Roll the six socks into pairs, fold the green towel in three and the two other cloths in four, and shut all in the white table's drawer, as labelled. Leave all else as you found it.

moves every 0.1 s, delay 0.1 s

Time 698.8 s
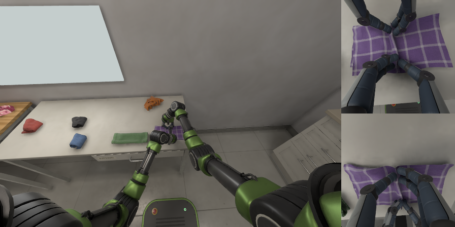C548 R496694386502600500600498507000t500489646i512506648m488507648e537636304 L498693364496583555598515486000t500507646i512493647m488487647e450656256 E497549

Rt500507497i500494497m500494497 Li500504499m500502499
Rt500511495i500492496m500491496 Lt500495498i500505498m500506499
Ri500491496m500490496 Lt500492496i500507497m500509498
Rt500511496 Lt500491495i500508496m500510497
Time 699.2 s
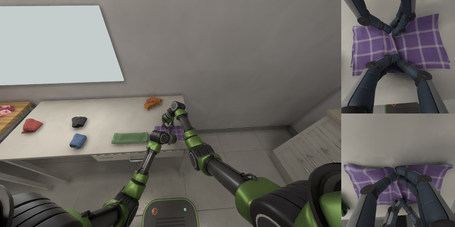C548 R496694386502600500600498507000t500489646i512505647m488506648e537636304 L498693364496583555598515486000t500505646i512495648m488487647e450656257 E497549

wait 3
Rt500515494i500488495m500488495 Lt500490494i500510495m500510496
R501501499t500518492i500486494m500485493 L500501499t500487493i500513494m500512495
hold
R501500499t500518491 L500500499t500487493
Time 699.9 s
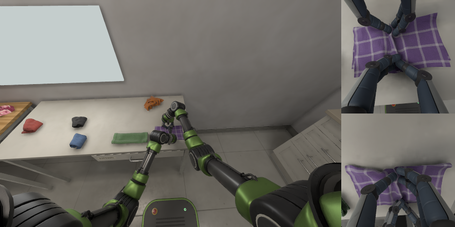C548 R496694386502600500600498507000t500490646i512505647m488506648e537636304 L498693364496583555598514486000t500502644i512498646m488490646e450656256 E497549

R500497499 L500497498
R500494499 L500494498
R500489498 L500489499
R500484498 L500484499
R500481498 L501481499
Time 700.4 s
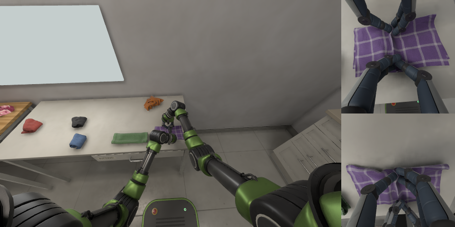C549 R496692385503600500600497507000t500490646i512504647m488505647e537636303 L498692363496584555598514486000t500502644i512498646m488490646e450656256 E497549

R500480499 L500480499
R500482500 L501482499
R500484500 L500484500
hold
